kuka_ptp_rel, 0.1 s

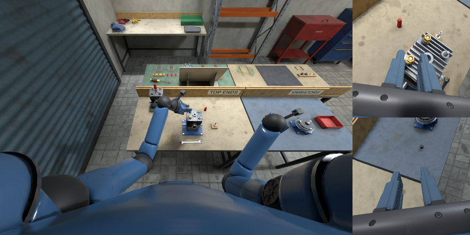R joints 33 6 130 -21 -88 -161, 434 -547 307, 38 -68 -62, -87 -49 0, 32. L joints -19 19 97 30 -78 143, 593 -84 232, 37 -65 -66, -87 -49 0, 24. Torso joints 788. Base. Head 0 56. Camera 102 -2 852, 56 0 -83, 0 -100 0

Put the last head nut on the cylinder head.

R: PTP_REL {A1 -2.44, A2 -2.85, A3 -0.35, A4 -0.17, A5 3.02, A6 1.15}
L: PTP_REL {A1 1.56, A2 -1.25, A3 3.70, A4 -0.25, A5 -2.11, A6 1.22}
